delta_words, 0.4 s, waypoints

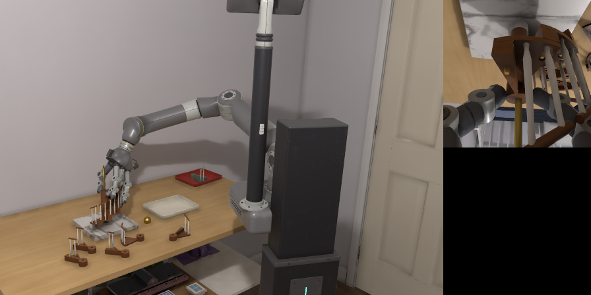R -432 715 1755, -38 82 -42, 73 -1 -68, 27, tips 0 -25 175, 30 95 176, 0 26 178, -30 99 175. Base. Camera 873, 1 29 96, 100 -4 0

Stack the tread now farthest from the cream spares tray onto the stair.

R left 1 up 51 open 26t500486500i500526484m500512500r500521487 B500500500
